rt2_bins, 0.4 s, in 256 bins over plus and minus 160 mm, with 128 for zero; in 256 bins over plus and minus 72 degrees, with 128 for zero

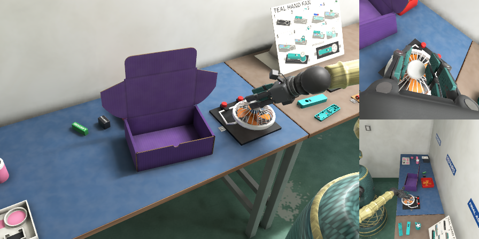R 648 -185 136, 67 33 -67, 45 -89 1, 42. Camera -84 554 905, 65 -38 -66, -48 -88 4

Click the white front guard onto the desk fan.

0 129 128 127 128 128 128 111
